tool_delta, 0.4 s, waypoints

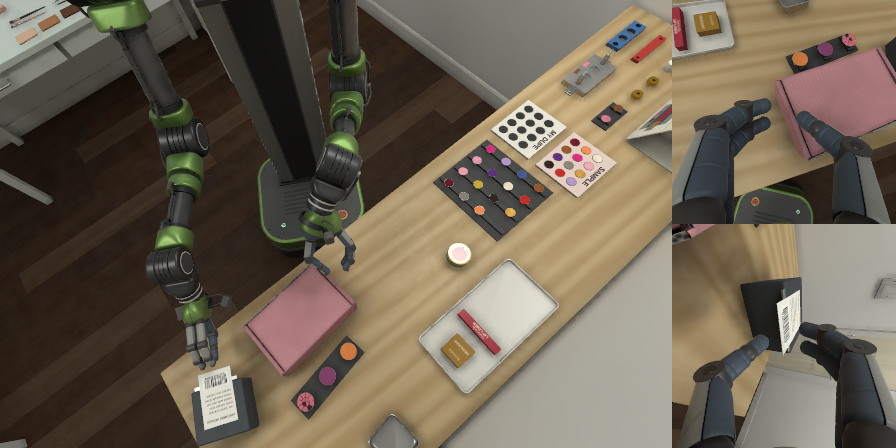R -372 850 37, 26 34 -90, 10 -94 -32, 34, tips 0 -26 146, 12 25 147, -12 25 146. L -79 794 231, 20 77 -61, -95 0 -31, 28, tips 0 23 145, 12 -22 146, -12 -22 147. Base. Camera 941, -9 92 39, 100 10 0

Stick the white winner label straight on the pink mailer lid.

R499499512500500500494t500505500i500496500m500496500 L500500501501500500501t500500500i500500500m500500499 B500500500
